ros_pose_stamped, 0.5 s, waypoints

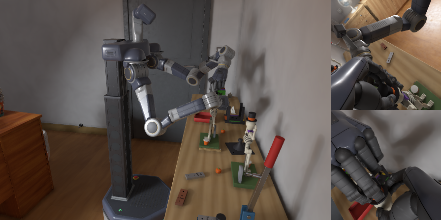R 497 -112 261, -35 84 -41, 92 38 0, 28, tips 14 25 124, 24 69 125, 7 67 125, -10 43 55, -22 42 51. L 492 -107 305, -1 0 -100, 32 95 0, 17, tips 17 -31 124, 23 -60 124, 5 -66 125, -11 -43 56, -22 -41 51. Base. Camera 434 -1328 648, -16 92 -35, 98 18 1
right_pose: {position: {x: 0.4974, y: -0.1115, z: 0.2605}, orientation: {x: -0.467, y: -0.699, z: -0.300, w: 0.451}}
right_gripper: {position: 0.0279}
right_thumb: {thumb_x: 0.0137, thumb_y: 0.0250, thumb_z: 0.1236}
right_index: {index_x: 0.0235, index_y: 0.0689, index_z: 0.1253}
right_middle: {middle_x: 0.0069, middle_y: 0.0669, middle_z: 0.1249}
right_ring: {ring_x: -0.0098, ring_y: 0.0430, ring_z: 0.0555}
right_little: {little_x: -0.0219, little_y: 0.0422, little_z: 0.0506}
left_pose: {position: {x: 0.4915, y: -0.1070, z: 0.3052}, orientation: {x: -0.164, y: -0.986, z: 0.001, w: 0.004}}
left_gripper: {position: 0.0169}
left_thumb: {thumb_x: 0.0171, thumb_y: -0.0308, thumb_z: 0.1242}
left_index: {index_x: 0.0235, index_y: -0.0599, index_z: 0.1240}
left_middle: {middle_x: 0.0055, middle_y: -0.0656, middle_z: 0.1252}
left_ring: {ring_x: -0.0106, ring_y: -0.0430, ring_z: 0.0562}
left_little: {little_x: -0.0220, little_y: -0.0414, little_z: 0.0511}
base: {forward: 0.0000, left: 0.0000, turn_left: 0.000}

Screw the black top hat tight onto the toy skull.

right_pose: {position: {x: 0.4957, y: -0.1110, z: 0.2579}, orientation: {x: -0.470, y: -0.697, z: -0.302, w: 0.450}}
right_gripper: {position: 0.0123}
right_thumb: {thumb_x: 0.0147, thumb_y: 0.0620, thumb_z: 0.1086}
right_index: {index_x: 0.0208, index_y: 0.0468, index_z: 0.1173}
right_middle: {middle_x: 0.0059, middle_y: 0.0509, middle_z: 0.1199}
right_ring: {ring_x: -0.0099, ring_y: 0.0431, ring_z: 0.0551}
right_little: {little_x: -0.0216, little_y: 0.0422, little_z: 0.0507}
left_pose: {position: {x: 0.4924, y: -0.1076, z: 0.3049}, orientation: {x: -0.181, y: -0.983, z: 0.002, w: 0.001}}
left_gripper: {position: 0.0010}
left_thumb: {thumb_x: 0.0063, thumb_y: -0.0553, thumb_z: 0.1141}
left_index: {index_x: 0.0225, index_y: -0.0529, index_z: 0.1220}
left_middle: {middle_x: 0.0058, middle_y: -0.0521, middle_z: 0.1199}
left_ring: {ring_x: -0.0108, ring_y: -0.0433, ring_z: 0.0561}
left_little: {little_x: -0.0212, little_y: -0.0406, little_z: 0.0518}
